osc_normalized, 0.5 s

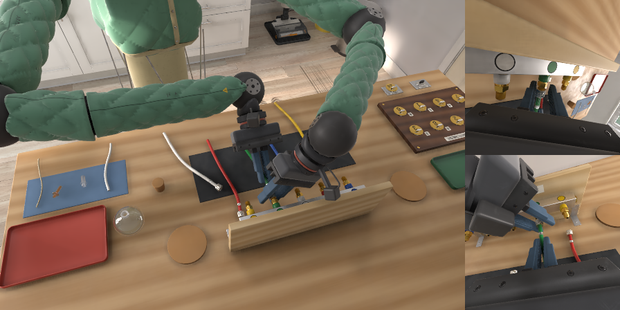R 811 72 76, 80 -10 -59, -13 -99 0, 7. L 861 57 70, 0 -55 -83, -11 -83 55, 24. Camera 1117 -150 675, -53 24 -81, 40 92 1

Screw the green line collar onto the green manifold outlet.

[-0.001, 0.000, 0.002, 0.000, 0.000, 0.000, 1.00, -0.019, 0.052, 0.023, -0.218, -0.116, 0.114, 0.58]
